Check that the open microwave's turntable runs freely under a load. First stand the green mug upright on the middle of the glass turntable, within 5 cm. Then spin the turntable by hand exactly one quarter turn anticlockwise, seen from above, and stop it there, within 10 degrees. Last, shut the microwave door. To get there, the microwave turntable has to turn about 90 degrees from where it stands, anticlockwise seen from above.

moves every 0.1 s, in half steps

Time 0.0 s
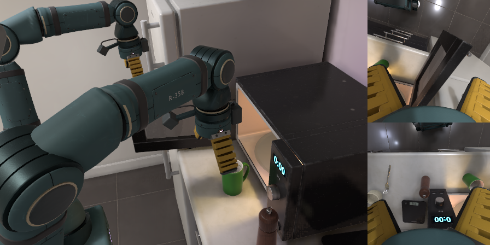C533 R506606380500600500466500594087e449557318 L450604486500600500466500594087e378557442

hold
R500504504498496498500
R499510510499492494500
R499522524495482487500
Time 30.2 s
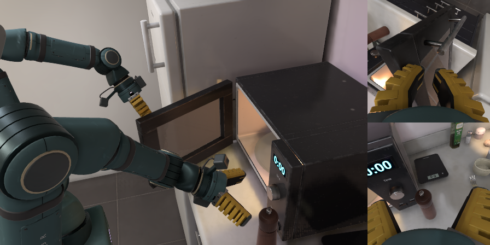C533 R522636376588547493492500400087e446555328 L458630464549584476470542585016e367557436

R507496489 L564500409493486491500
L572500413493486489500
R500500500 L579500418494486485500
L585500425494486483500
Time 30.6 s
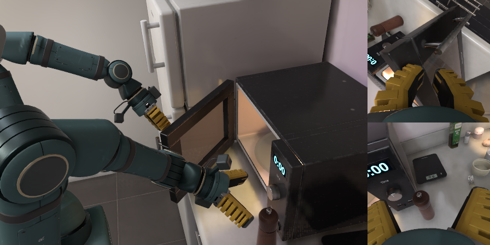C533 R523635375587548493492500400087e445555326 L474630446559578478465549580016e369557436

L592502432494486479500
L595502438495484475500
L600500447497484473500
L606500455499484472500
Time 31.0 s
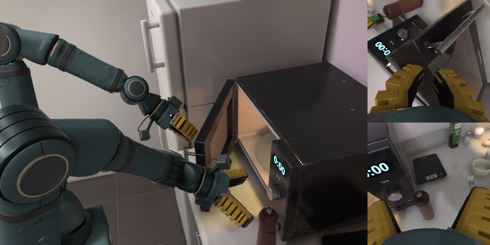C533 R523635375587548493492500400087e445555326 L494630433573566483466557574016e382557442

L609500464501484470500
L606500469503484470500
L599500477505486470500
L594500486507486471500
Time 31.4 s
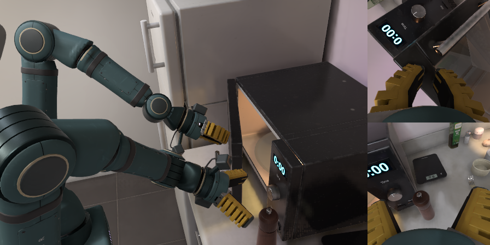C533 R523635375587548493492500400087e445555326 L516631427587549493470562573016e403559447

L587502496507488473500
L577502498506490479500
L566502503506492485500
L556502504503494490500
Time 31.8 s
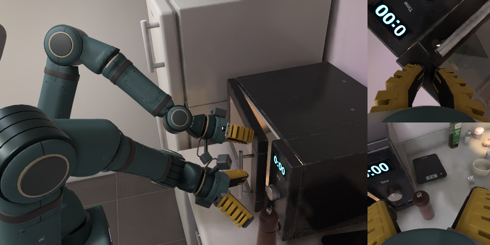C533 R523635375587548493492500400087e445555326 L531631427593537501474563573016e419564449

L549502507503496494500
L543500509
L539500508
L537500510
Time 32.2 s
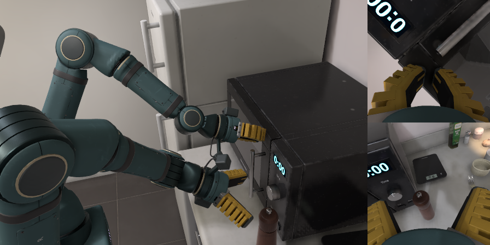C533 R522635375587548493492500400087e445555326 L538631427594535502475563574014e426567449

L531502509
L535502510
hold
L535502512500496502500
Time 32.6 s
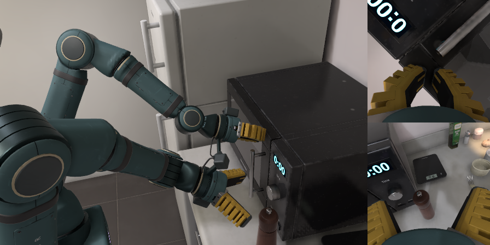C533 R522635375588548493492500400087e445555326 L538631427594534501476563574013e427568450

hold
hold
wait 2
R512506501
R516508502
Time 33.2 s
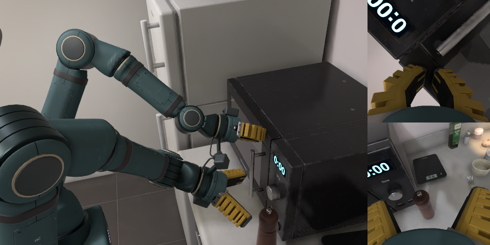C533 R522635375588548493492500400087e445555327 L538631427594534500477563574013e426568450

R516508502
hold
hold
hold
L525502509
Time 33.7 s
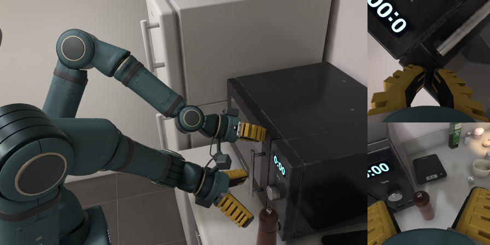C533 R523635375588548493492500400087e446555327 L538631427594534500477563574013e426568450

L513502508
L489498505
L462496500500496502540
L434492495500498502540
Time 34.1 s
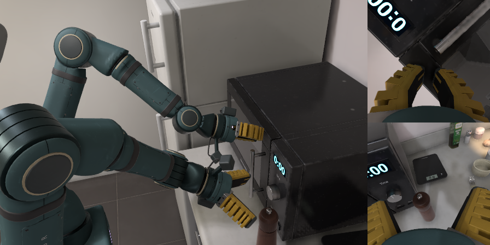C533 R524636375587548493492500400087e446555327 L535630427594535502475563574016e423566449

L420484493500498502540
L422480495500498502540
L430480496500500502540
L446482498500500500535
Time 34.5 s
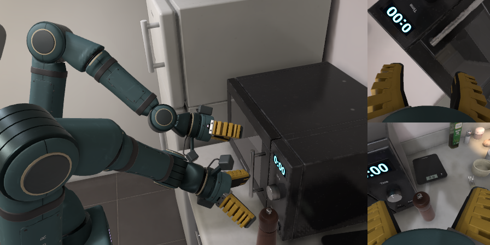C533 R524636375587548493492500400087e446555327 L519626426593535503474563573068e408560447

L462488498
L484496498
hold
hold
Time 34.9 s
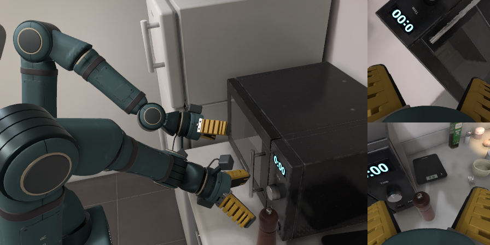C533 R524636375587548493492500400087e446555327 L514625425594535503474563573087e403559446

hold
hold
L500500500
hold
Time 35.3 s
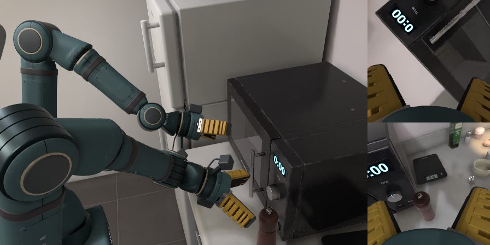C533 R524636375587548493492500400087e446555327 L514625425594535503474563573087e403559446

hold
hold
hold
hold
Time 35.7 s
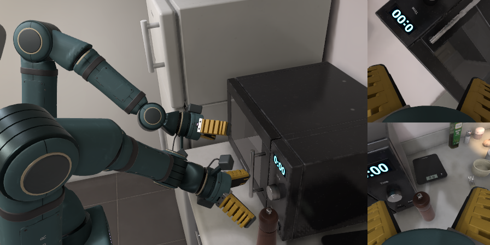C533 R524636375587548493492500400087e446555327 L514625425594535503474563573087e403559446

done
